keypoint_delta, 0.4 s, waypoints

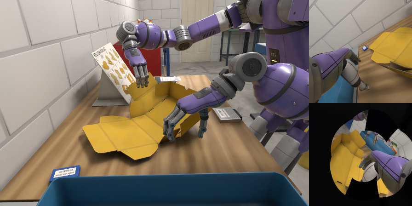R -63 252 815, 4 100 1, 36 -1 -93, 51, tips 16 15 125, 21 80 125, 4 83 125, -12 81 121. L 69 290 466, -20 98 -2, 96 20 17, 78, tips 15 -2 125, 21 -97 127, 4 -93 126, -13 -92 121. Base. Camera 1210, -2 39 92, 100 4 0

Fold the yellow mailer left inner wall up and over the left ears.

R504499487535498504509499506t499500500i500500500m500497500r500499500 L492469497499498503508502554t500496500i500493498m500508500r500508500 B500500500
